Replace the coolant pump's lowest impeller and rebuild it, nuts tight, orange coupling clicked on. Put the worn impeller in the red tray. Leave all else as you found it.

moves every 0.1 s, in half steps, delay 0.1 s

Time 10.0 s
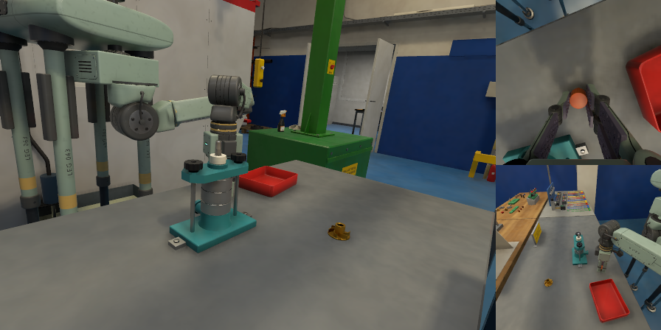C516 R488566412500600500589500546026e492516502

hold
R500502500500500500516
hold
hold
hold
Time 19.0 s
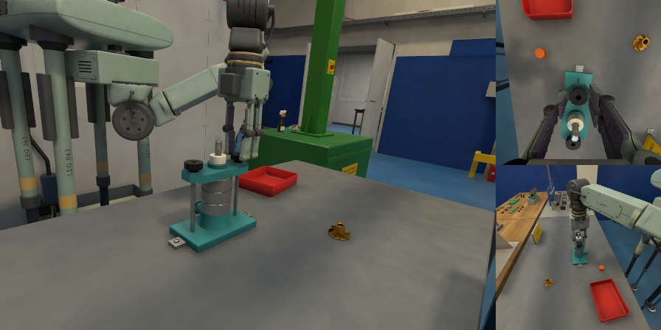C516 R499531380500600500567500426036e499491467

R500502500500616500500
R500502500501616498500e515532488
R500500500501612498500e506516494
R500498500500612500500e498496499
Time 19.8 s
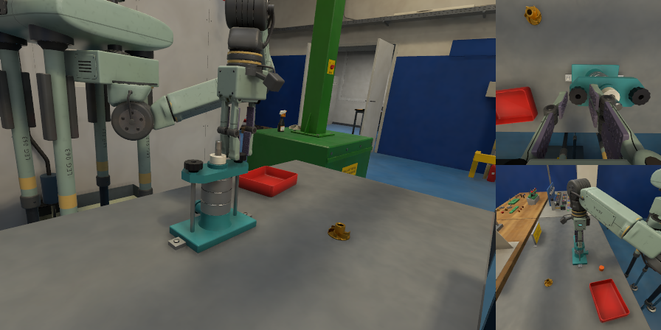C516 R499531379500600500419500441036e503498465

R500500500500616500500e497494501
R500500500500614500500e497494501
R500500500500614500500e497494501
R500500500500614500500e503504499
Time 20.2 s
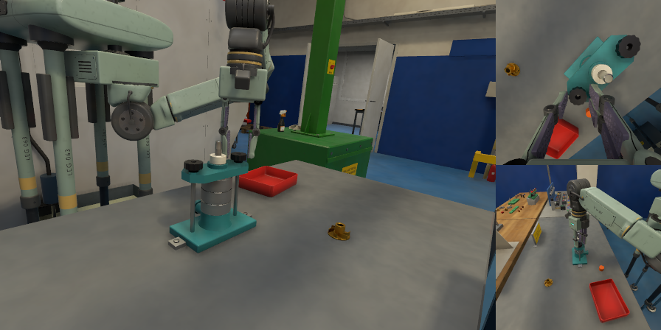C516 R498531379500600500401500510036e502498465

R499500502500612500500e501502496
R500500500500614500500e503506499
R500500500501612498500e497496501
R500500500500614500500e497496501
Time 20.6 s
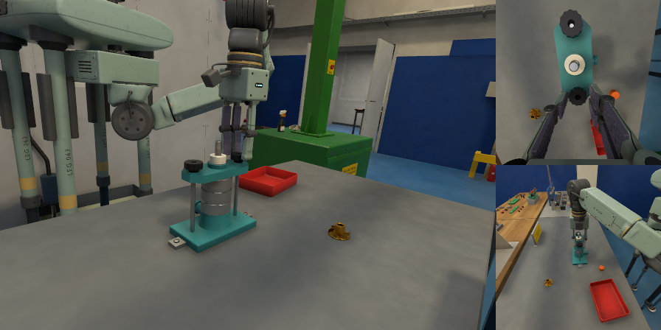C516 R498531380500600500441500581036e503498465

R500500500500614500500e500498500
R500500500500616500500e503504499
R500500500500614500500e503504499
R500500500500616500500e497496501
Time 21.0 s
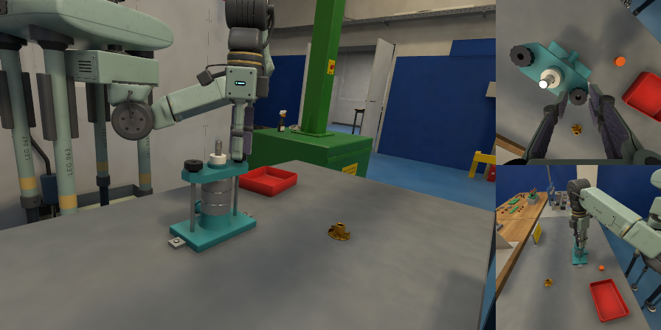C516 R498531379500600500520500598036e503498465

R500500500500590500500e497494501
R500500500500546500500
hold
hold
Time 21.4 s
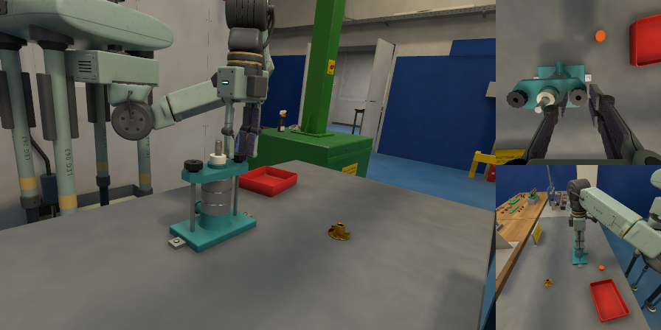C516 R498531379500600500574500568036e503498465

R500500500501498498463
hold
R500500500500500500500
hold
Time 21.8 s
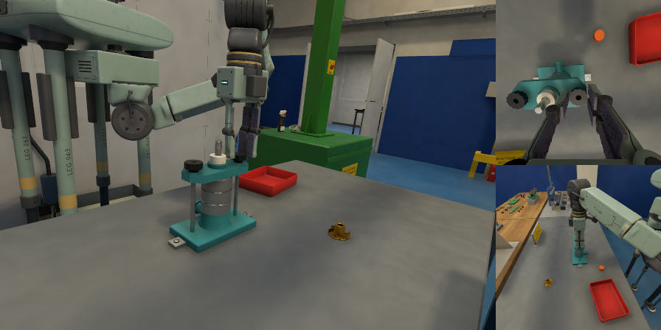C516 R498531379501600500573500568030e502498465

hold
hold
hold
hold
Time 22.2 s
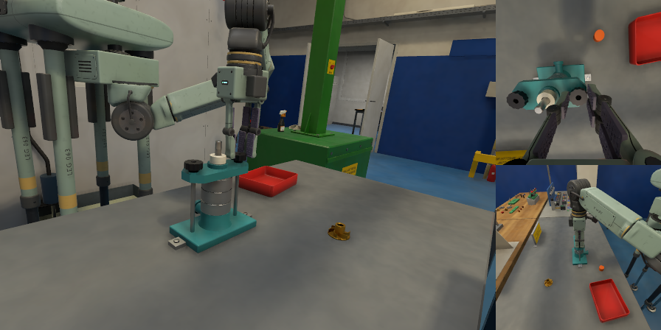C516 R498531379500600500573500568030e502498465

R500500500500476500500
R500500500500430500500
R500500500500398500500e476454515
R500498500500386500500
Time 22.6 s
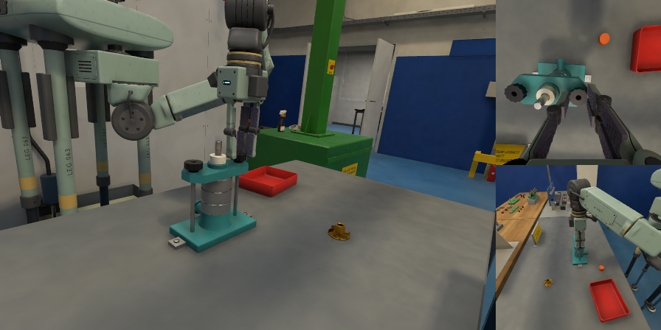C516 R498531379500600500547500588029e500492467

R500500500500388500500e487478506
R500500500500384500500e497494501
R500500500498386499500e501502503
R499500502498386499500e504508501
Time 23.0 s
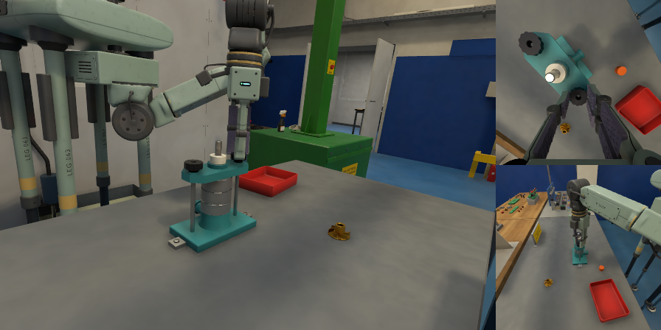C516 R498531379500600500477500597029e498489467

R499500502498388499500e504508501
R499500502498386499500e499498504
R499500502498386499500e501502504
R499500502498386499500e496496505
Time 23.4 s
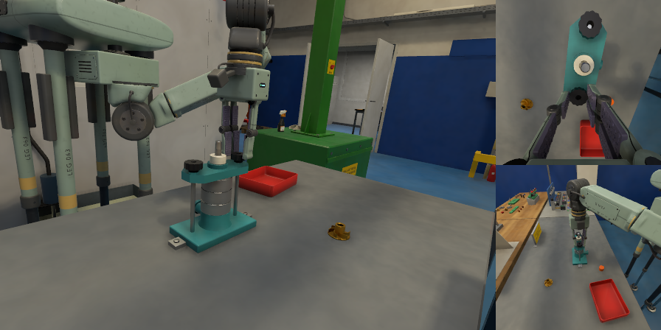C516 R499531379500600500413500548029e498490467

R499500502498388499500e499500504
R499500502500384500500e499500502
R499498502500386500500e497496501
R497498501500386500500e500500500
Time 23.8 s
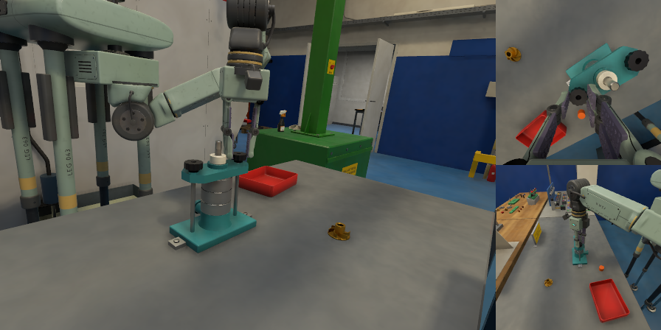C516 R499531379500600500410500457029e498489468

R497500501500386500500e503504499
R497500501500388500500e502502501
R497500501500386500500e503504499
R497500501500386500500e497496501
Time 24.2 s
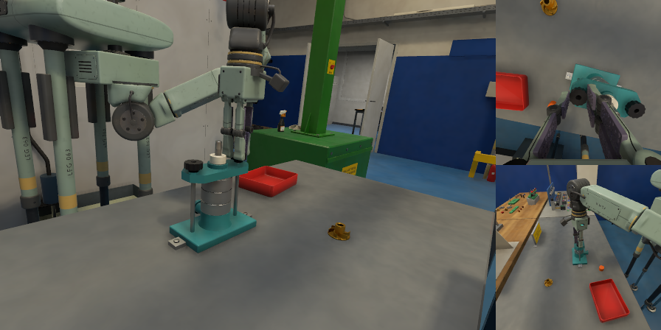C516 R499531379500600500461500408029e498490468

R497500501500386500500e500500500
R497500501500386500500e500500500
R498500499499388502500e499498502
R498498499499386502500
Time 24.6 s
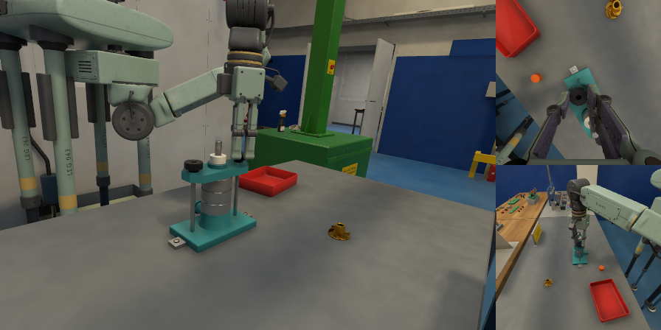C516 R499531380501600500551500414029e498489468

R498500499500410500500e483472506
R498500499500454500500
hold
hold
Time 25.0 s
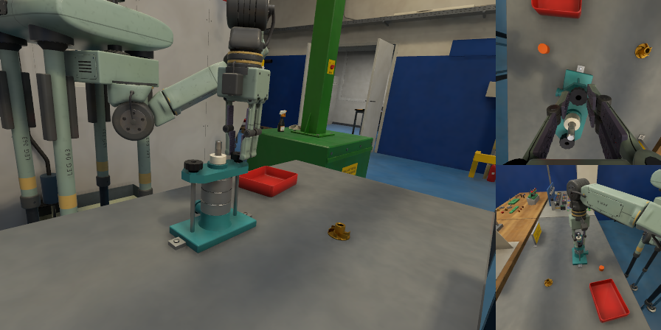C516 R499531380500600500587500450029e496485468

R498500499500502500510
R498500499500502500507
hold
hold
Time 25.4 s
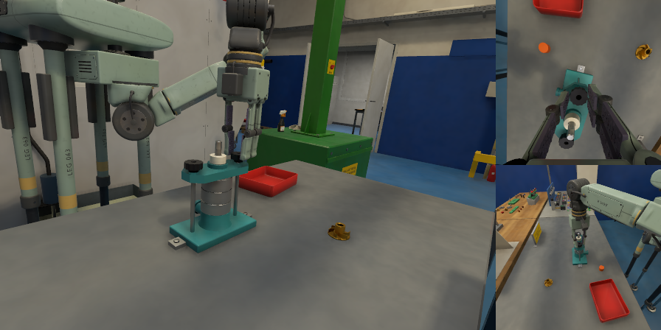C516 R498531379500600500587500450037e496485468

R502500501500508500500
R502500501500546500500
R500500500500588500500
R500500500500610500500
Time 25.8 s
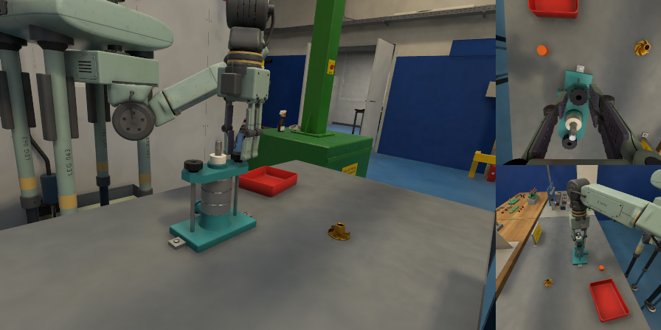C516 R499531380500600500579500439036e497487468

R500500500500612500500e526550486
R500500500500612500500
R501500498500612500500e512522491
R500500500500614500500e503506497
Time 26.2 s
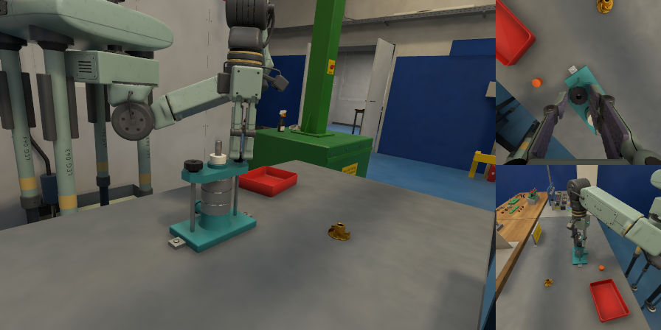C516 R499531379500600500499500400036e502498465

R498500499501614498500e500500500
R500500500501614498500e503506499
R500500500500614500500e500500500
R500500500500614500500e497496501
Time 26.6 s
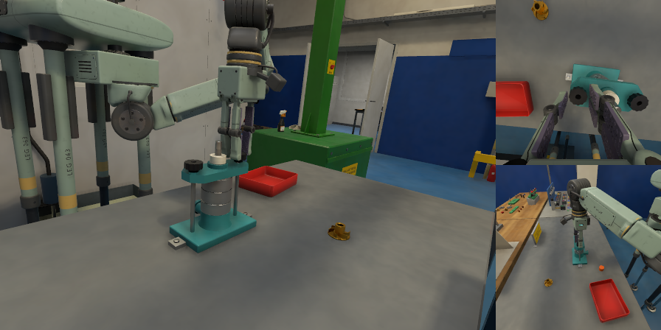C516 R498530379501600500433500426036e503498465

R500500500500616500500e500500500
R500500500500616500500e497494501
R500500500500614500500e500498500
R500500500500614500500e500500500
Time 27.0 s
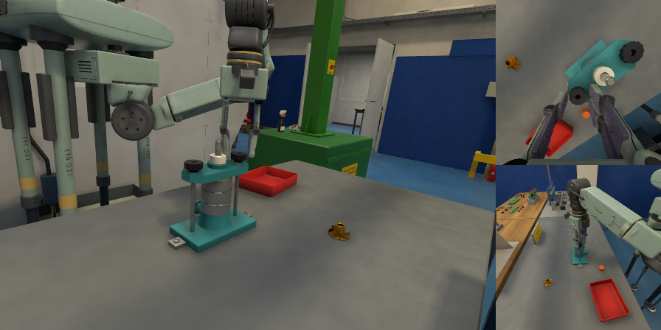C516 R498530379500600500400500501036e502498465

R500500500500612500500e503506499
R500500500500614500500e500502500
R500500500500612500500e497496501
R500500500501612498500e500500500
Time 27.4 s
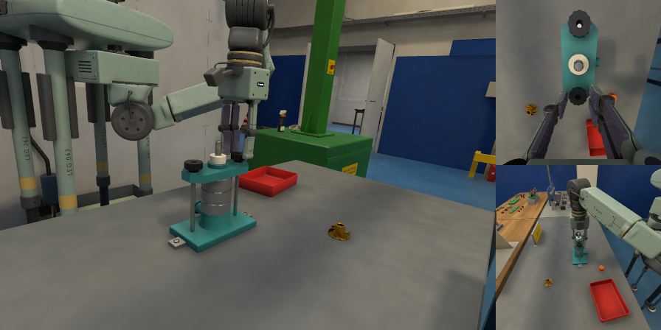C516 R498530379500600500433500575036e503498465

R500500500501616498500e497494501
R500500500500616500500e503504499
R500500500500616500500e500500500
R500500500500614500500e501502498
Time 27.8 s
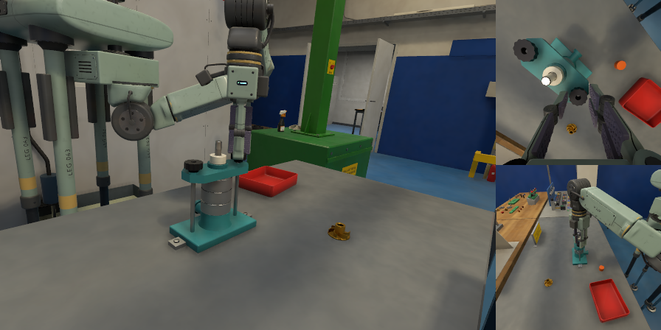C516 R498530380500600500511500599036e502498465

R500500500500604500500e497494501
R500500500500568500500
hold
hold
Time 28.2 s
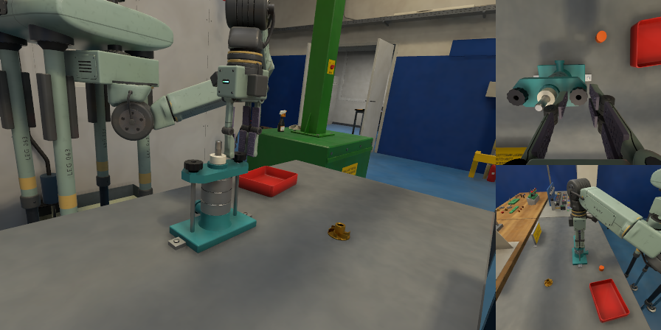C516 R498530379500600500572500569036e502498465

R500500500500500500463
hold
hold
hold
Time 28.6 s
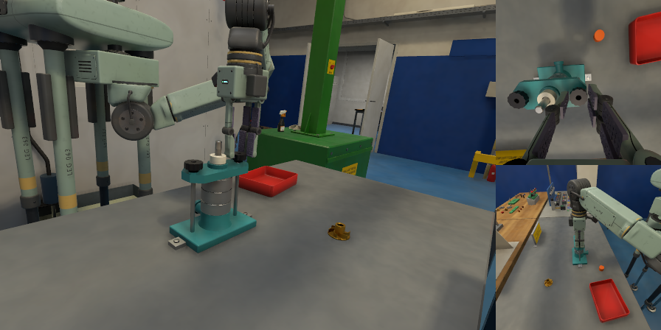C516 R498531380500600500574500568030e503498465

hold
hold
hold
hold
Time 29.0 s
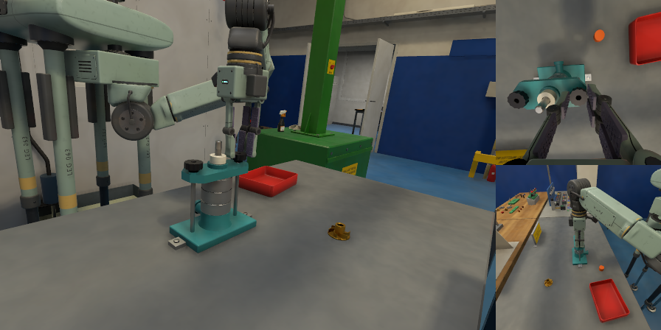C516 R498531379500600500573500568030e503498465

R500500500500492500500
R500500500500454500500
R500500500500412500500e479458511
R500500500500390500500
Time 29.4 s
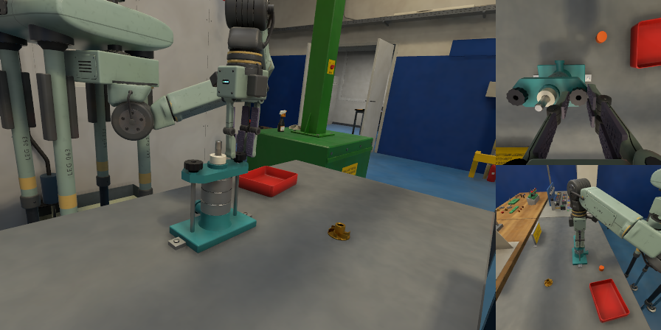C516 R498531379500600500564500577029e502497466

R500500500500386500500e482466508
R500500500500386500500e490482503
R500500500500384500500e498496499
R499500502500386500500e504508499
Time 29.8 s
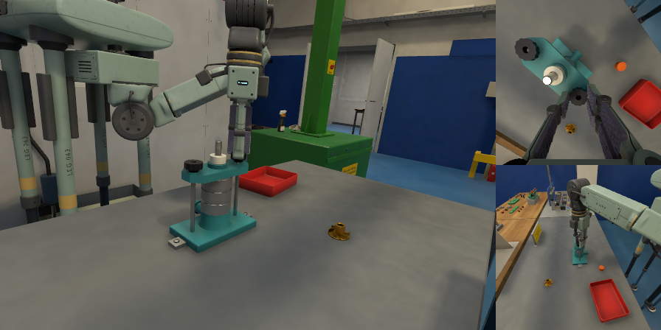C516 R498531379501600500487500599029e498489468

R499500502500386500500e502502501
R499500502500386500500e502504501
R499500502500384500500e499500504
R499500502500384500500e499500504
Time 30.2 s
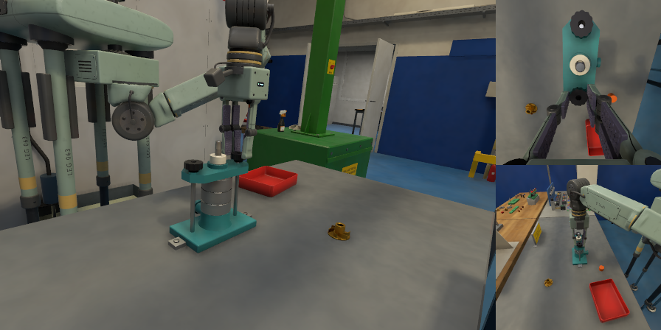C516 R499530379500600500413500548029e498489467

R499500502498384499500e499500504
R499500502498388499500e498496506
R499500502500388500500e501502503
R497500501500386500500e504508499
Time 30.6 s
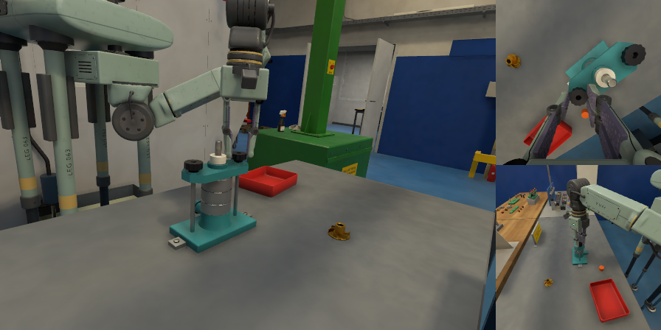C516 R499530379500600500403500477029e498489468

R497500501500384500500e500502500
R497500501500384500500e502502501
R497500501500388500500e499498502
R497500501499388502500e499500502
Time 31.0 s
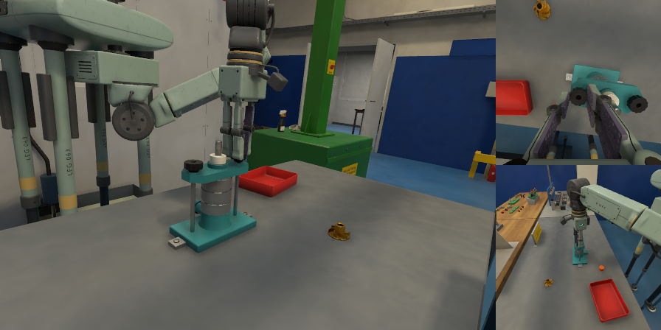C516 R499530379501600500461500408029e498489467

R497500501499386502500e499502502
R497500501500386500500e497496501
R498500499500386500500e500500500
R498500499498386499500e494490504
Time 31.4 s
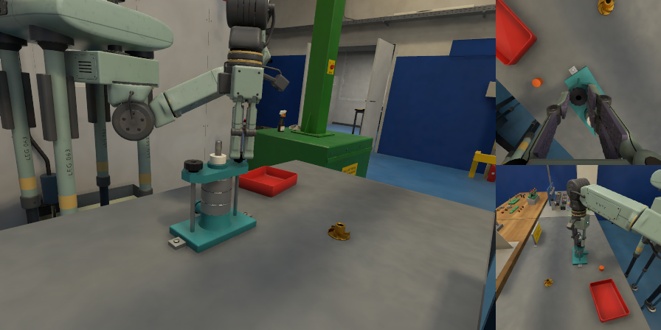C516 R499530380500600500532500405029e498489467

R498500499498394499500e490484505
R498500499498434499500
R498500499498472499500
hold
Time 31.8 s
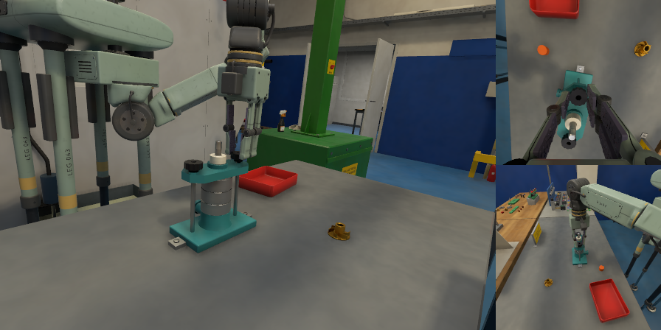C516 R499530380500600500587500450029e496486468

hold
R498500499498502499510
R498500499498502499506
hold
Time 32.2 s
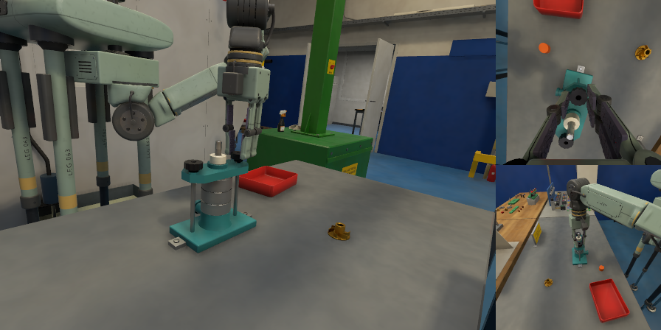C516 R499530380500600500587500451030e496486468

R500498500500500500500
R500500500500508500500e507510498
R500500500500546500500e517528494
R500500500500588500500
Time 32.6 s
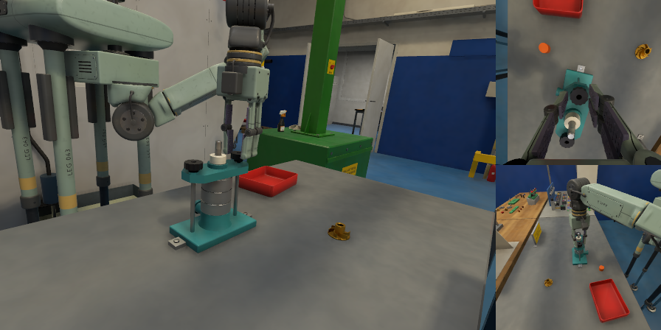C516 R498530380500600500586500449036e497487468

R503500499500610500500
R502500501500614500500
R500502500500614500500e515530488
R500502500501614498500e507516492
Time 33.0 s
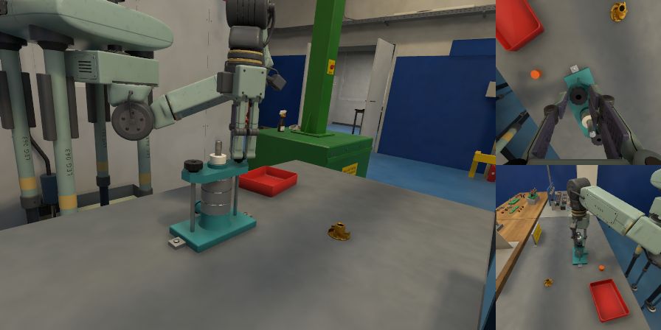C516 R498530380500600500530500405036e502496466

R498500499501614498500e500500500
R500500500500612500500e498496499
R500500500500616500500e497494501
R500500500500614500500e503504499
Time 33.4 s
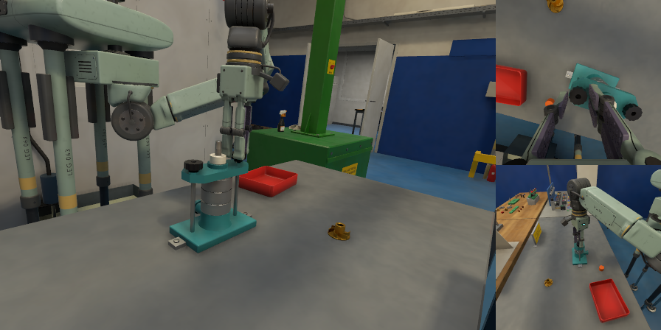C516 R498530380500600500441500419036e502498465

R500498500500614500500e501500498
R500500500500614500500e498496499
R500500500501614498500e500502500
R500500500500612500500e497494501
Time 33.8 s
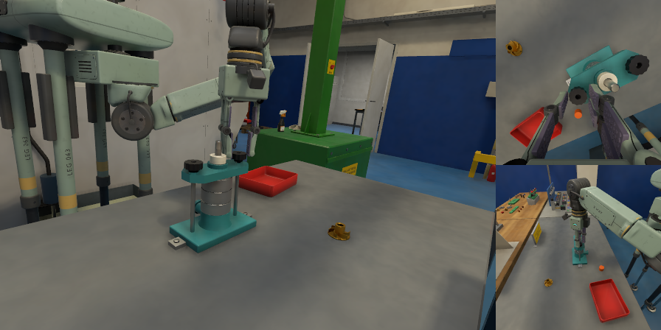C516 R498530379500600500402500480036e502498465

R500500500500612500500
R500500500500614500500e502504501
R500502500500614500500e500500500
R500500500500612500500e497494501
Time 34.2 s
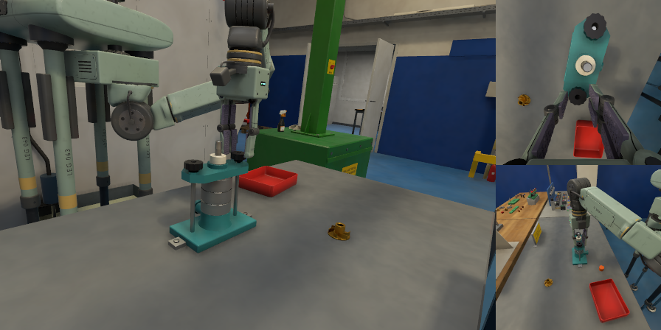C516 R498530379500600500420500559036e503498465

R500500500500614500500e497494501
R500500500500614500500e500500500
R500500500500616500500e497496501
R500500500500614500500e503506497
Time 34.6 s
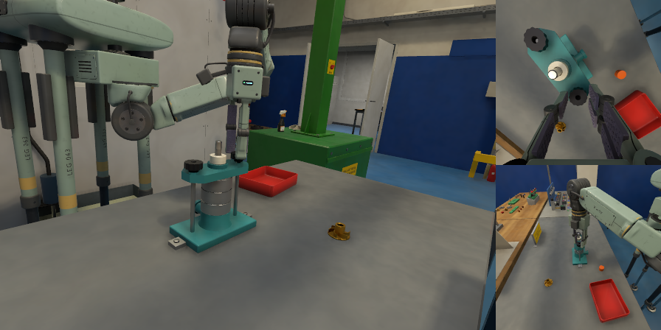C516 R498530380500600500490500599036e502498465

R500498500501614498500e501500498
R500500500500606500500e503506497
R500500500500570500500
hold
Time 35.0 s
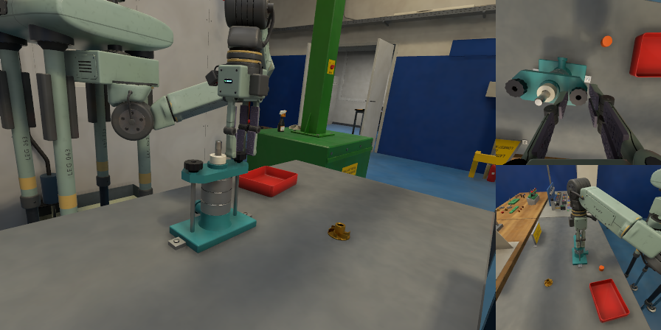C516 R498530380500600500570500571036e503499465

hold
R500502500500500500464
hold
hold
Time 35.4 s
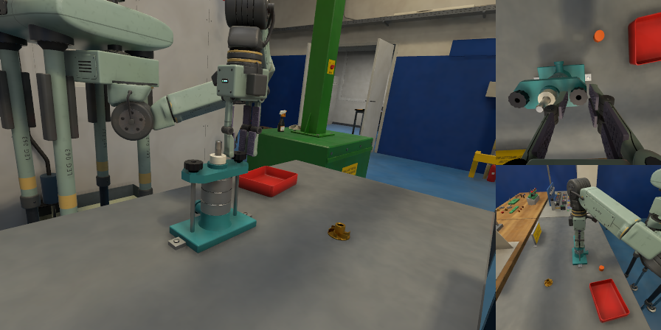C516 R498530379500600500573500568035e503499465

hold
hold
hold
hold
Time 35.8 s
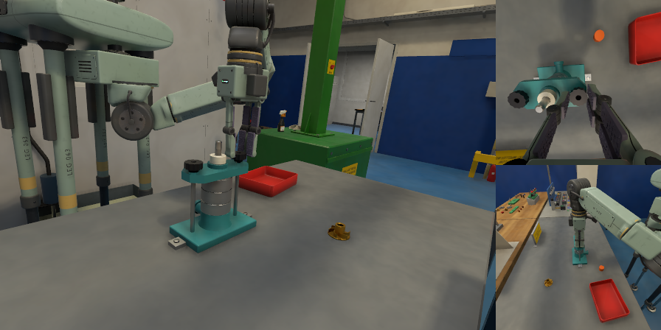C516 R498530379500600500573500568030e503499465

hold
R500500500500492500500
R500500500500454500500
R500498500500412500500
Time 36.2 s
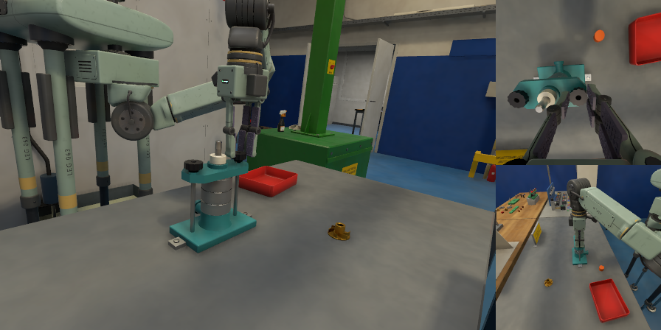C516 R498530379500600500572500569029e503499465

R500498500500390500500
R500498500500384500500
R500498500500384500500e485472507
R500498500500388500500e490484503
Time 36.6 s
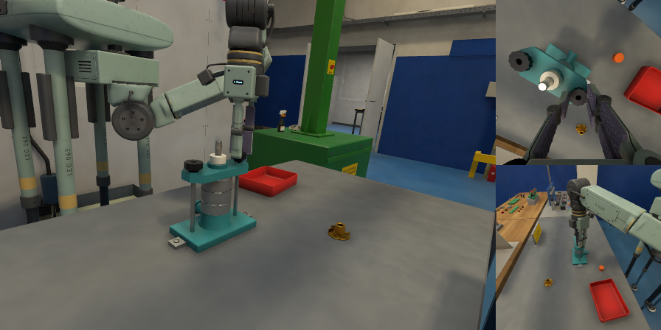C516 R498530379500600500507500600029e499491467

R500498500500386500500e496492501
R499498502500386500500e499500502
R499498502500386500500e502504501
R499498502500388500500e502504501
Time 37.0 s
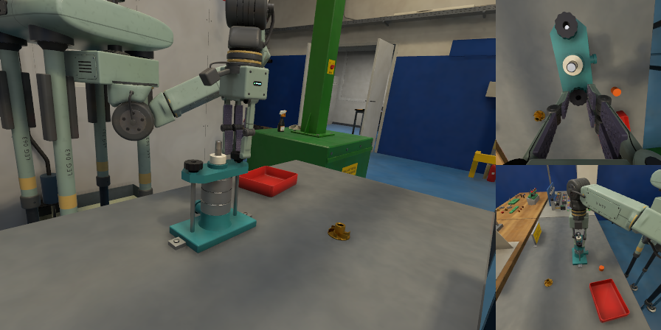C516 R499530379500600500424500565029e498489467

R499498502500388500500e502504501
R499498502500388500500e499496504
R499498502500386500500e501500503
R499498502500386500500e499498504
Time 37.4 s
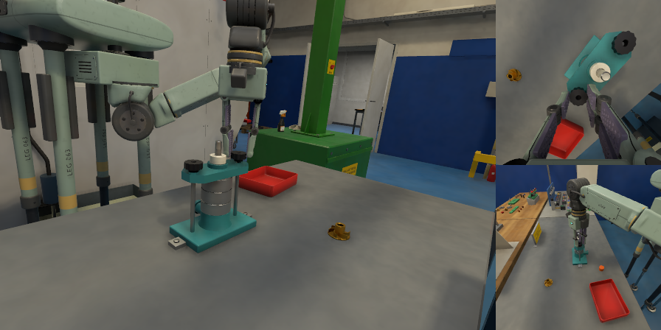C516 R499530379500600500401500487029e498489467

R499498502500388500500e499500504
R497498501500384500500e499500502
R497498501500384500500e497496503
R497498501498386499500e499500502
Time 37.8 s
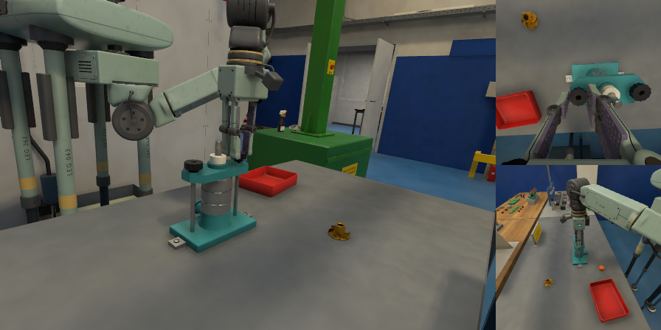C516 R499530379500600500435500424029e498489467

R497498501500386500500e504508501
R497498501500386500500e500500500
R497498501500388500500e502502501
R498498499499388502500e499498502
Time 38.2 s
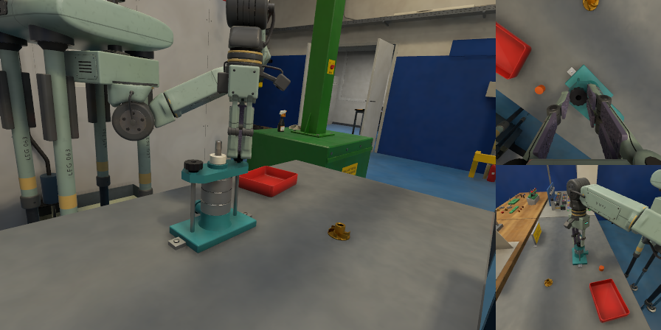C516 R499530379501600500513500401029e498489467

R498498499497386501500e499500502
R498498499498394499500
R498498499500430500500e490484505
hold
